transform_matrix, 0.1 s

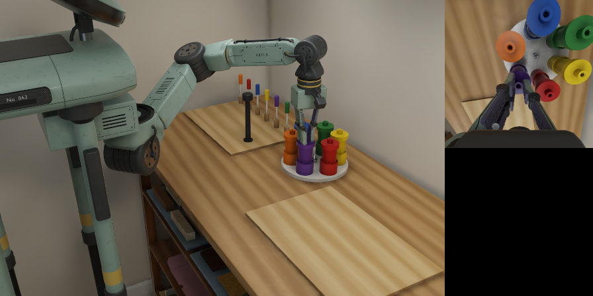R 705 -77 130, 0 0 -100, 98 -18 0, 14. Base. Camera -42 -1129 747, 37 81 -45, 90 -43 -3
matrix: 0.180 0.984 -0.001 0.705 0.984 -0.180 0.003 -0.077 0.003 -0.002 -1.000 0.130; gripper: 0.014
base: 0.000 0.000 0.000

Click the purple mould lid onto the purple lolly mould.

matrix: 0.180 0.984 0.000 0.705 0.984 -0.180 0.002 -0.076 0.002 -0.001 -1.000 0.126; gripper: 0.025
